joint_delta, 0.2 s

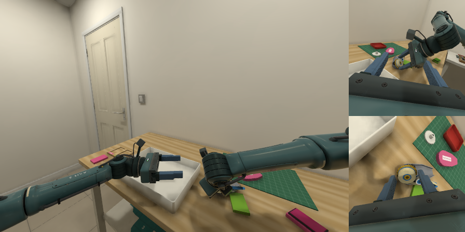R joints 118 42 -117 122 -114 88 62, 479 -227 43, 53 -37 -77, 17 -84 52, 53. L joints 81 30 -86 86 -6 40 -91, 490 -74 135, -10 -99 1, -99 10 1, 85. Torso joints 266. Base. Camera 122 -12 389, 97 -13 -19, -13 -99 0

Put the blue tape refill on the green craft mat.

R495500497493494495497500 B500500500
